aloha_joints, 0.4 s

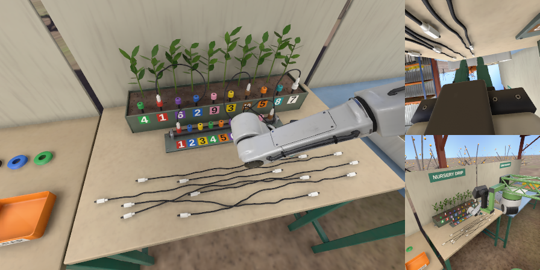R joints 42 90 -131 110 63 -106 -9, 781 -180 63, -5 -81 -58, 100 -6 1, 19. Torso joints 459. Base. Head -12 50. Camera 518 179 536, 63 -13 -77, -21 -98 0
[0.725, 1.569, -2.280, 1.928, 1.101, -1.848, -0.160, 0.20, 0.459, 0.000, 0.000, 0.000, -0.209, 0.872]

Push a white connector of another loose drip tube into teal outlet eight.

[0.714, 1.560, -2.289, 1.919, 1.099, -1.852, -0.166, 0.20, 0.459, 0.000, 0.000, 0.001, -0.208, 0.872]
